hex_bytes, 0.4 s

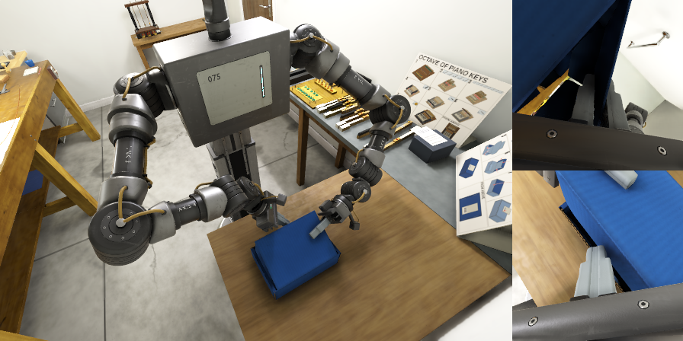R 26 688 404, 58 82 1, 1 0 -100, 0. L 108 695 365, -77 16 -62, 21 -85 -48, 9. Base. Camera 1632, -7 73 68, 99 10 0

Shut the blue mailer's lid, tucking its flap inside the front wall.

74F7C88D8800800800FFF81275D80577C8059D2FFF800800800
